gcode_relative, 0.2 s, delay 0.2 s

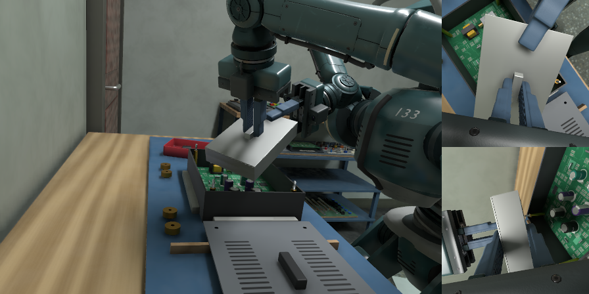R 409 46 168, 87 36 -35, -23 -34 -91, 31. L 462 93 170, -22 -34 -91, -68 72 -10, 11. Base. Camera 648 643 272, -22 -94 -24, -97 20 10

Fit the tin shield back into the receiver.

T1 G91 G1 X0.0 Y0.0 Z0.0 A0.0 B0.0 C0.0 S55.6
T2 G91 G1 X0.0 Y0.0 Z0.0 A0.0 B0.0 C0.0 S0.0
